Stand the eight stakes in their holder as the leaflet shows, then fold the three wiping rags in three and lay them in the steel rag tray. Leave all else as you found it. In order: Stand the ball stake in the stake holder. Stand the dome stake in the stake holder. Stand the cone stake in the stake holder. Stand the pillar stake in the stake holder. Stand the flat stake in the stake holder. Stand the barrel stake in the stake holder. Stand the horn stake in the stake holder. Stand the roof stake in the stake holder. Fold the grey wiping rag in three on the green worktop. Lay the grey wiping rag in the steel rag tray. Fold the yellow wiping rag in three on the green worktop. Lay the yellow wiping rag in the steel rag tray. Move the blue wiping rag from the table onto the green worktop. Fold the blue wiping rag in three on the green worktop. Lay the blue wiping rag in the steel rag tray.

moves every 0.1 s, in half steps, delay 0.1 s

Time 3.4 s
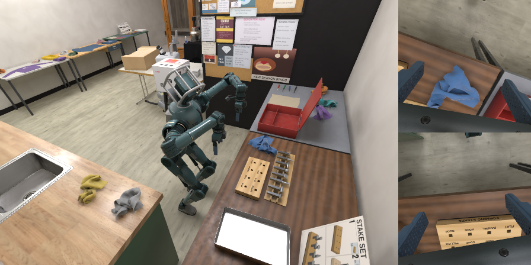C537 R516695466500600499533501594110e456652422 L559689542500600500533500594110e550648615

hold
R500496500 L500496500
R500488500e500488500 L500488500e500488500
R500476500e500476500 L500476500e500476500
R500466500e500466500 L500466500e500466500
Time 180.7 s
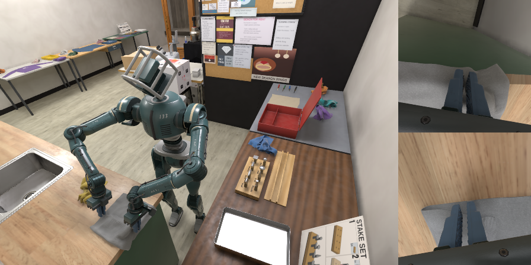C537 R356730381486595472543531585018e321646450 L409731359486595473457469415016e486651385

hold
hold
hold
hold
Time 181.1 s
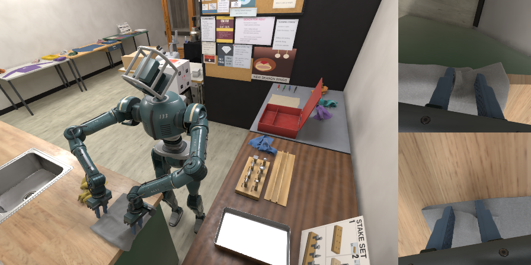C537 R356730381486595472543531585030e321646450 L409730359486595473457469415030e486651385

hold
R503492505503500497497 L503492505501500498497
R505482513505500497500 L507482511505500497500
R509470520509500496500 L509470518511500493500
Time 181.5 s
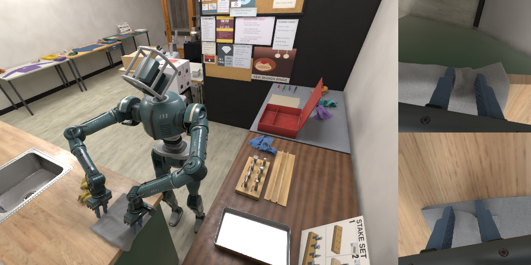C537 R356730381487595473543530585027e321646451 L409730360486595473457470415028e486651385

R515462527513500493500 L510460524513500493500e503470497
R516456531515502492500 L511456526513500493500
R516452533513502493500 L511454528513500493500
R518452533511500495500 L508452531511500493500
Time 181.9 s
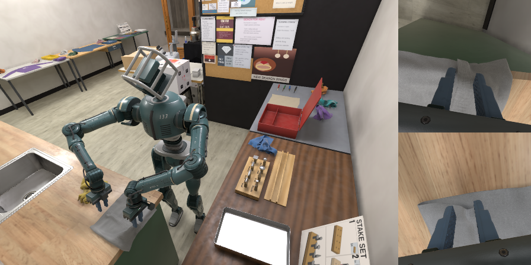C537 R359720388491598483545519587027e318641453 L411720366491598483455481413027e488644385

R516452533511500495500 L508452531511500493500
R516452533511500493500 L505452530511500495500
R517454535511500493500 L506452532511500495500
R516452533509500496500 L506452532509500494500
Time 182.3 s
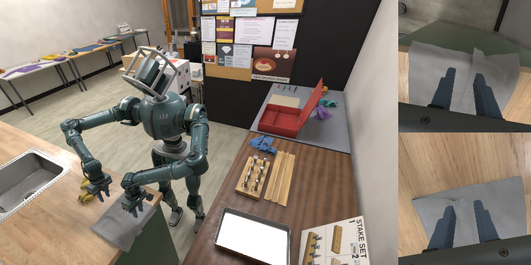C537 R363709396496599491545510589027e316636457 L413710373495599491455490411027e489639385

R516454533509500496500e498474509 L507454529509500494500
R513458530509500496500 L504458526509500496500e500474502
R512466524507500496500 L505466521507500496500
R508476517505500497500 L504476516505500497500
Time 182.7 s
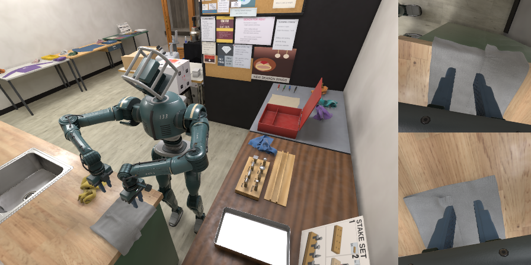C537 R366701402498600497545504589027e316632458 L414701378498600497455497411027e489635385

R507484511 L502484510503500497500
R503492505502500500500 L499492506
R500498502502500500500 L499498502
L500500500
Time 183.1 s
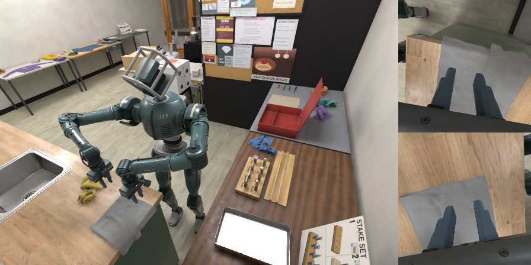C537 R367697405500600500546500589027e315631459 L414697381500600500455500411027e489633385

hold
hold
R500510492 L497510497
R500522482 L495522495
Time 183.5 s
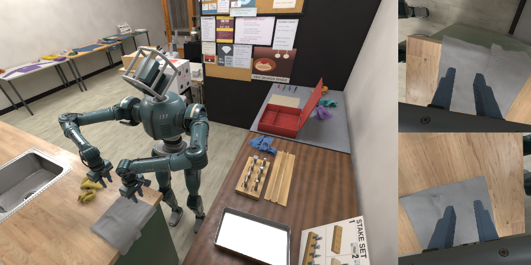C537 R367697404500600500546500589027e315631459 L414697381500600500455500411027e489633385

R497534472 L490536492
R495544464 L487546489
R496550460 L485552487
R496550458 L485554489
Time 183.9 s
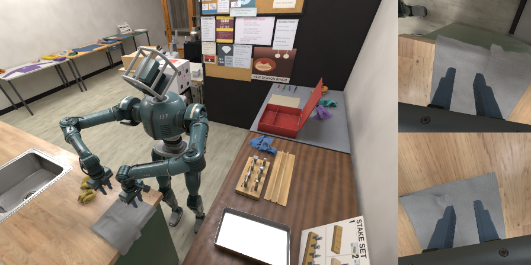C537 R367706397500600500545500589027e319636453 L411707379500600500455500411027e485639385

R496550458 L485554487e480524501
R496552458e525522467 L485554487
R496550458 L485552489
R496546460 L485550489
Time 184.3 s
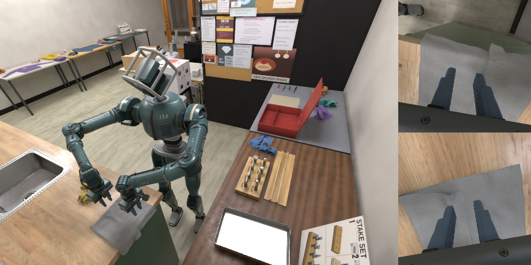C537 R366717388500600500545500589027e323640448 L408718376500600500455500411027e481643385

R498542466 L487544489
R497538470 L490540492
R499534478 L495536495
R499532486 L495530497
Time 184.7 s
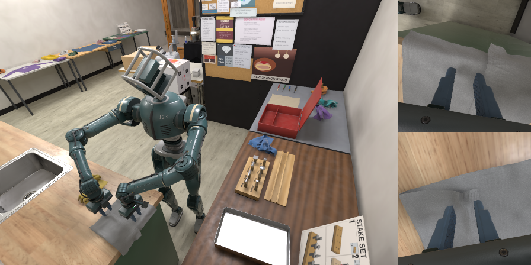C537 R366727380500600500545500589027e329647442 L406728374500600500455500411027e476651386

R499528494 L498524499
R500524498 L500520500
R500518500 L500516500
R500514500 L500512500
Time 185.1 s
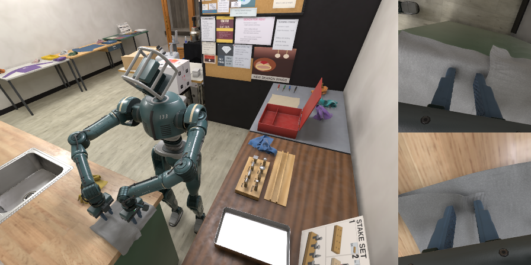C537 R366732380500600500545500589027e330650441 L405733374500600500455500411027e475654387

L500506500
R500502500
hold
hold
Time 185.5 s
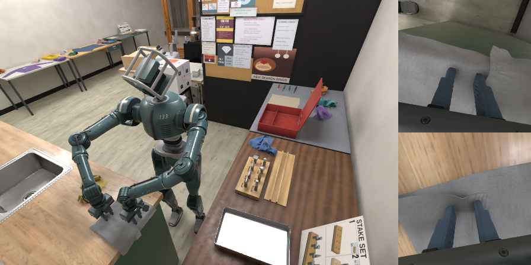C537 R366733380500600500545500589027e330651441 L405733374500600500455500411027e475654387

R498502500
R496502501
R491502504
R487502505
R487502505
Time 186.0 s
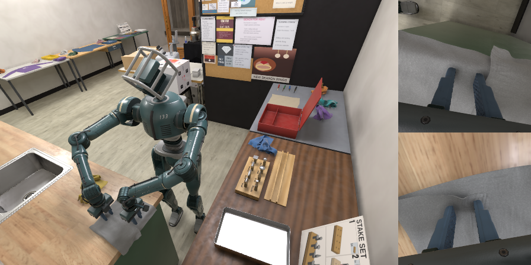C537 R364733380500600500546500589027e329651442 L405733374500600500455500411027e475654387

R487502505
R486502503
R484502504
R487502505e495492503
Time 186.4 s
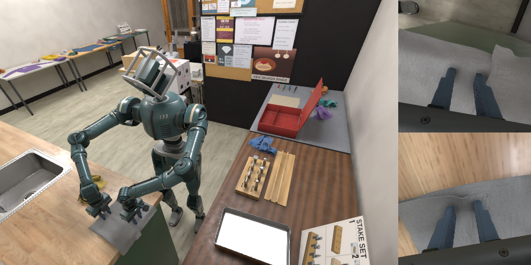C537 R361733381500600500545500589027e327651444 L405733374500600500455500411027e475654387

R489502505
R490502502
R492502502
hold
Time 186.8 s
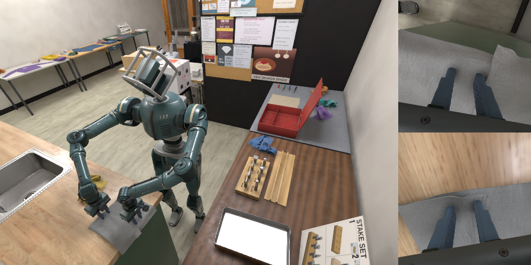C537 R360733382500600500545500589027e327650444 L405733374500600500454500411027e475654387

hold
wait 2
R500490500 L500496500e502490500
R500480502 L500488500
R507472511 L503476503
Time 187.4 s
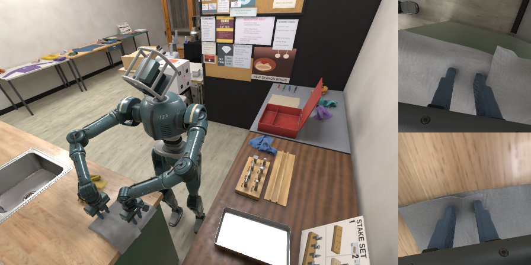C537 R359732382500600500545500589027e326649445 L406733374500600500455500411027e475653387

R514474523 L507472511
R520484538 L513480521
R523496550 L520490530
R526500555 L523496536
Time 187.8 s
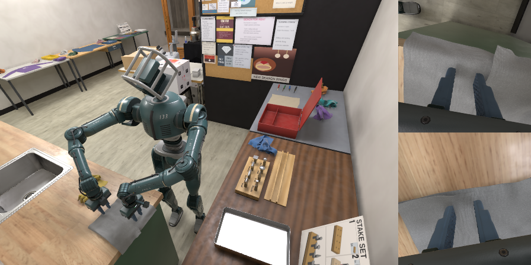C537 R362727387500600500545500589027e323646448 L407728376500600500455500411027e478650386

R528500555 L524498537
R528500555 L524500539502500500500
R528500555e489492515 L524500537e520492497
R525500554 L521504534e516492498
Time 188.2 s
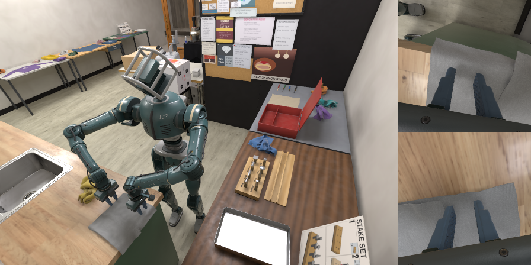C537 R367727400500600499545501589027e319646453 L412727385500600500455500411027e483649385

R522502546 L517506527
R516510533 L511514518
R512518522 L504520507
R505524511 L500522502
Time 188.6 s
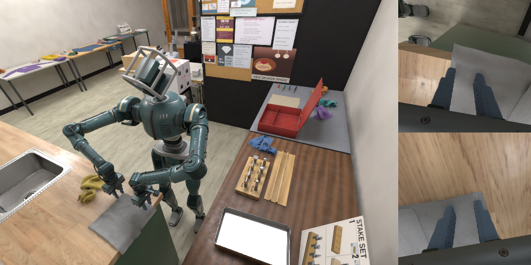C537 R372729410500600500545500589027e317646455 L415730391500600500455500411027e486649385

R501524504 L500520500
R500520498 L500514500
R500514498 L500510500
R500506500
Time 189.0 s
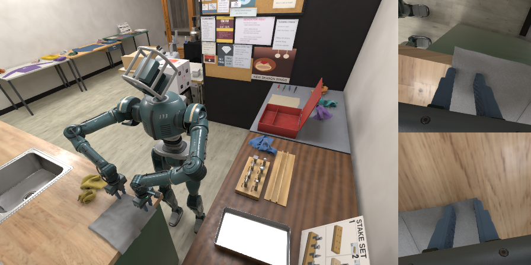C537 R372733411500600500545500589027e318648454 L415733391500600500454500411027e485651385

hold
R500504500
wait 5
R500504500500500500473 L500504500500500500473
hold
